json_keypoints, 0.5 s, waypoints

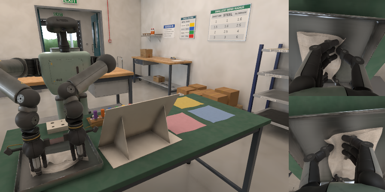R 630 -151 21, -2 1 -100, -99 -14 2, 20, tips 0 -17 142, 23 21 145, 0 21 145, -23 20 145. L 625 12 33, 0 0 -100, 99 13 0, 0, tips 0 6 143, 23 -4 145, 0 -11 147, -23 -4 145. Base. Camera 1372 21 537, -88 36 -30, 38 92 0
{"right": {"points": [631.9, -152.2, 140.8, 649.6, -148.6, 20.4, 609.9, -154.2, 21.1], "thumb": [0.0, -17.0, 142.0], "index": [23.0, 20.8, 145.0], "middle": [0.0, 20.7, 145.3], "ring": [-23.0, 20.4, 145.2]}, "left": {"points": [624.8, 11.7, 153.0, 634.5, 13.1, 33.0, 614.7, 10.5, 33.0], "thumb": [0.0, 6.1, 143.5], "index": [23.0, -4.0, 144.9], "middle": [0.0, -10.9, 147.4], "ring": [-23.0, -3.9, 144.6]}, "base": [0.0, 0.0, 0.000]}

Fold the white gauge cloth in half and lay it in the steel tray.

{"right": {"points": [631.7, -152.6, 139.4, 648.9, -148.9, 19.1, 610.7, -154.4, 19.7], "thumb": [0.0, -18.9, 144.0], "index": [23.0, 18.6, 145.9], "middle": [0.0, 18.8, 145.8], "ring": [-23.0, 18.6, 146.0]}, "left": {"points": [626.2, 12.1, 152.9, 634.5, 13.3, 32.8, 614.7, 10.7, 33.0], "thumb": [0.0, 0.4, 141.1], "index": [23.0, -4.7, 144.9], "middle": [0.0, -4.0, 144.4], "ring": [-23.0, -3.4, 144.3]}, "base": [0.3, 0.3, 0.000]}
